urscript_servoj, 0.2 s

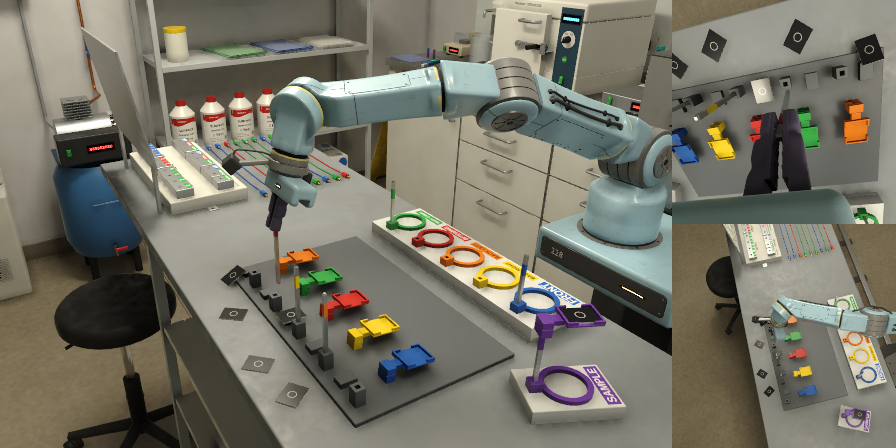R joints -3 63 -48 47 29 79 124, 787 -153 178, 31 0 -95, 1 -100 0, 5. Torso joints 578. Base. Camera 1141 680 612, -45 -78 -44, -87 50 -1
servoj([-0.0497, 1.0939, -0.8344, 0.8259, 0.5067, 1.3866, 2.1608])
rq_move(238)
set_torso([0.578])
set_base([0.000, 0.000, 0.0000])

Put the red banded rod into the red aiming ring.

servoj([-0.1174, 1.0096, -0.8638, 1.0537, 0.5643, 1.3017, 2.0721])
rq_move(255)
set_base([0.000, 0.000, 0.0001])
